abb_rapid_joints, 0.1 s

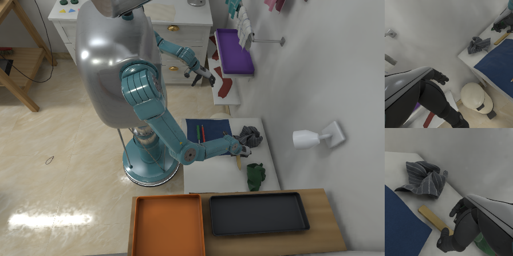R joints 23 26 -34 60 9 -36 42, 507 -319 28, 0 0 -100, 98 -20 0, 20, tips 17 23 107, 17 71 108, 6 43 74. L joints 17 28 -50 120 2 -79 47, 384 101 193, 0 0 -100, -98 18 0, 96, tips 15 12 123, 21 -106 124, 4 -106 125. Torso joints 406. Base. Camera 58 -667 1079, 19 48 -86, 97 -24 8
T_ROB_R: MoveAbsJ [22.8,25.8,-34.1,60.4,8.5,-36.1,42.3], vmax, fine, tool0;
T_ROB_R: g_MoveTo 19.7;
T_ROB_R: Set_thumb [16.8,22.6,106.6];
T_ROB_R: Set_index [16.8,71.2,107.9];
T_ROB_R: Set_middle [6.5,43.4,74.3];
T_ROB_L: MoveAbsJ [17.2,27.8,-50.0,119.6,2.3,-79.0,46.9], vmax, fine, tool0;
T_ROB_L: g_MoveTo 96.0;
T_ROB_L: Set_thumb [15.2,12.0,123.1];
T_ROB_L: Set_index [21.2,-105.6,124.2];
T_ROB_L: Set_middle [4.1,-106.2,125.3];
Set_torso [405.8];
Set_base [0.0,0.0,0.0];

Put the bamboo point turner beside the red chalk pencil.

T_ROB_R: MoveAbsJ [23.1,25.1,-34.1,58.7,8.1,-34.9,42.3], vmax, fine, tool0;
T_ROB_R: Set_index [16.7,71.3,107.9];
T_ROB_R: Set_middle [6.6,43.6,74.0];
T_ROB_L: Set_middle [4.1,-106.1,125.3];
Set_base [0.1,-0.3,0.0];
